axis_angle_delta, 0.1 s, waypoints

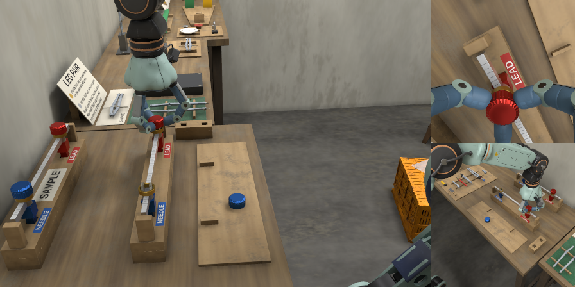R 554 -241 99, 0 -2 -100, -37 93 -2, 24, tips 0 -21 131, 18 9 131, -17 10 132. Camera 617 491 477, -21 -84 -50, -97 26 -3

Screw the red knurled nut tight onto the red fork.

position: 0.0 0.0 -0.2; rotation: 0.00 0.00 -1.00 39.7; gripper: 0.9; thumb: 0.0 0.5 -0.2; index: -0.8 -0.3 -0.5; middle: 0.7 -0.4 -0.4
